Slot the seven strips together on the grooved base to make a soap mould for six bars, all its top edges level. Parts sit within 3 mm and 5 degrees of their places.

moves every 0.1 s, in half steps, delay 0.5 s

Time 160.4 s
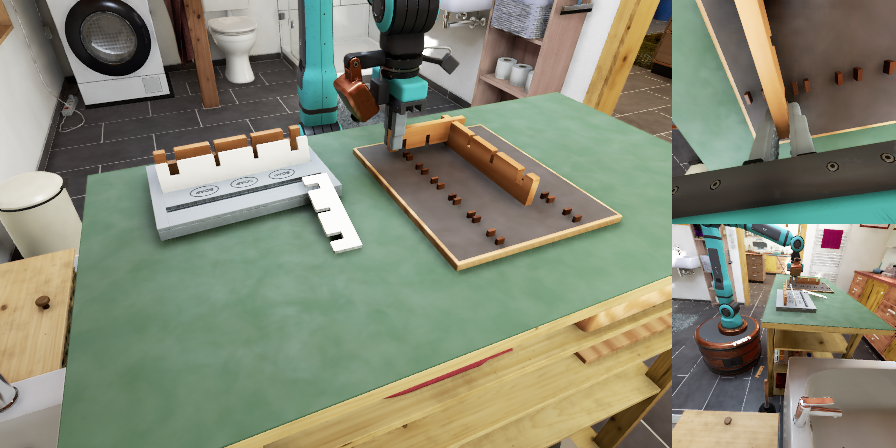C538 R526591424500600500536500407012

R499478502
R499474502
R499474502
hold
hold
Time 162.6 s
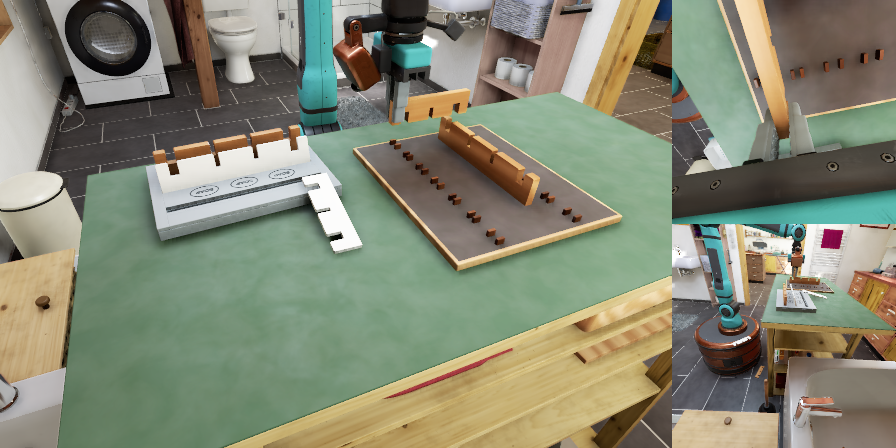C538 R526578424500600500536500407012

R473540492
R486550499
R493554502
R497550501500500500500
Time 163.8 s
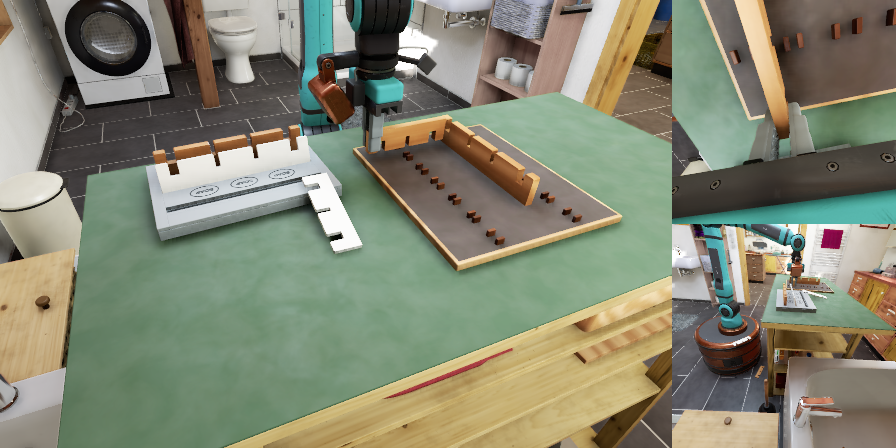C538 R516591420501600501536501407012

R499500502
R499502502
R499504502
R499504502
R499504502
R499504502
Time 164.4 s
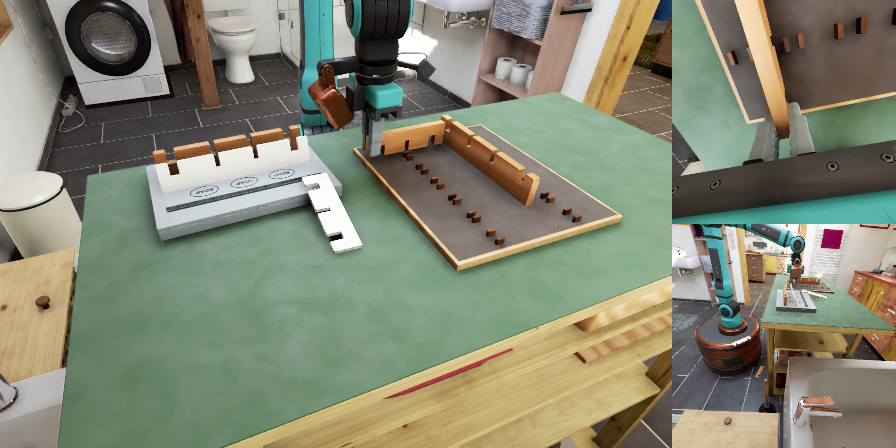C538 R516592420501600501536501407012

hold
hold
hold
R499500502500500500517
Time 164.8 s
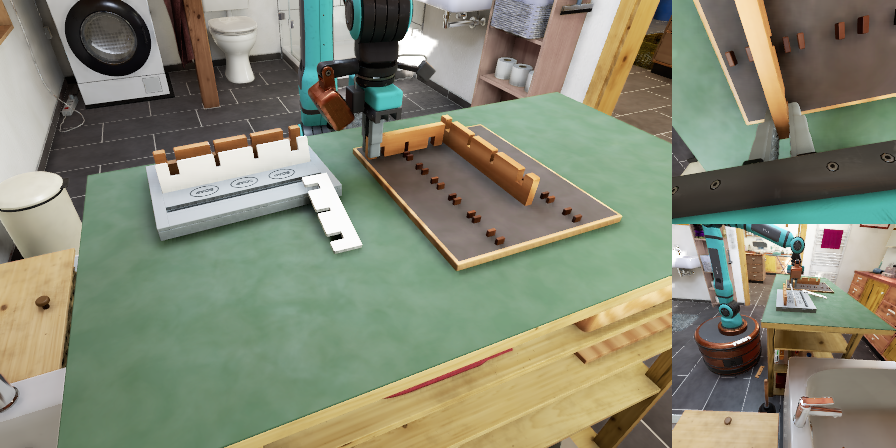C538 R516593420501600501536501407012

hold
hold
hold
hold
hold
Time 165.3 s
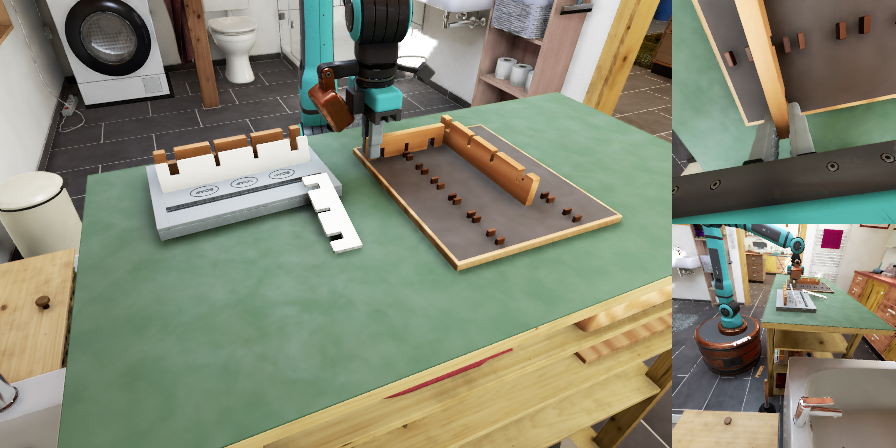C538 R516593420501600501536500407013

R499490502
R499478502
R499456502
R499430502
R502414501500498500500
R506414502500494500500
R515428500500488500500
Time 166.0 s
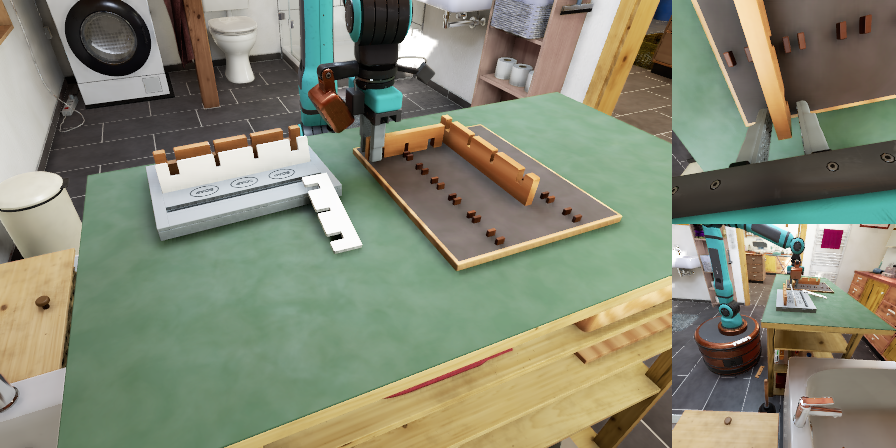C538 R516593420501600501536501407029

R527450498500478500500
R536468496500466500500
R544480494500456500500
R550486494500450500500
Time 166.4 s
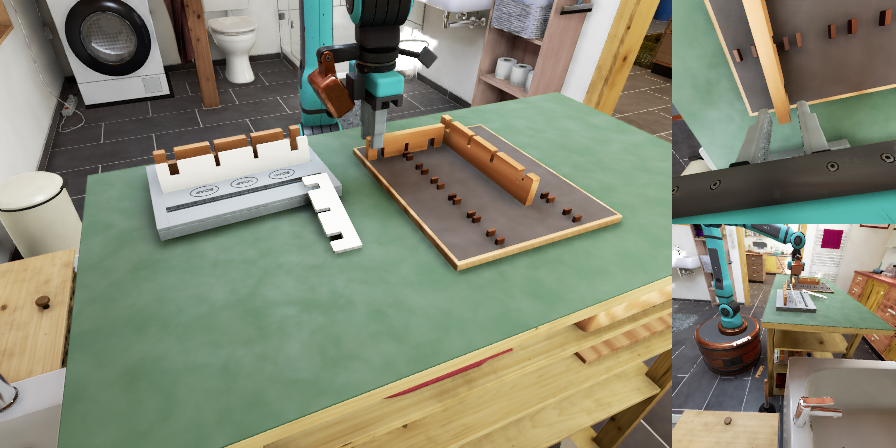C538 R516584420501600501537501407029

R551490495500448500500
R552492494500446500500
R552494492498446499500
R552496493500446497500
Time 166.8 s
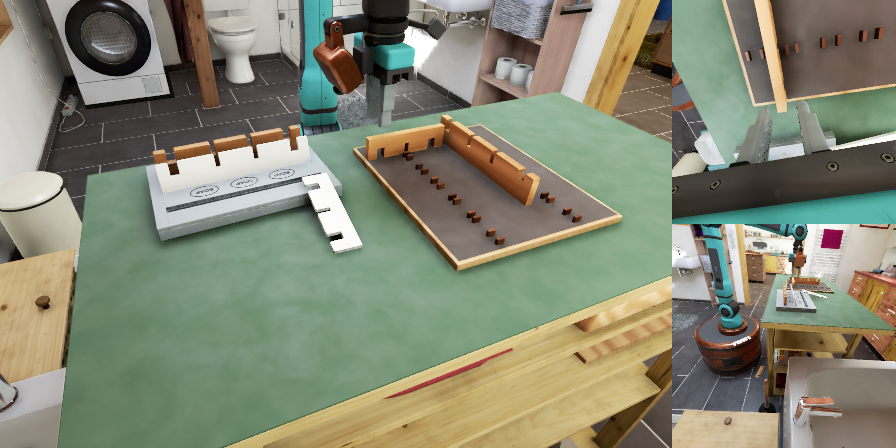C538 R520576419500600501547501412029

R552496494500446497500
R552496493499446498500
R550496494500446500500
R548498494500448500500
